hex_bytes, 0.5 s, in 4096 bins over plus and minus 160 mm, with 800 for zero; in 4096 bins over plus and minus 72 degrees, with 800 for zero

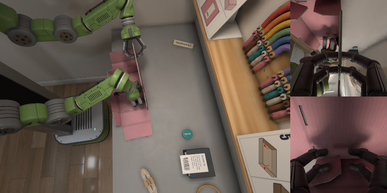R -55 772 288, 26 96 8, -22 -2 97, 40, tips 18 -28 130, 18 28 131, -18 28 131, -18 -27 130. L -60 614 433, 19 64 -75, 98 -7 19, 0, tips 19 9 130, 18 -5 130, -18 -5 130, -18 9 130. Base. Camera 799, -2 94 35, 100 2 0

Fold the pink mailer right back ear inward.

80C81F74181B80B804C2C8008418008007B88078007B6804800833803800800800800800800FFF800800800800800800800800800800800800800800800
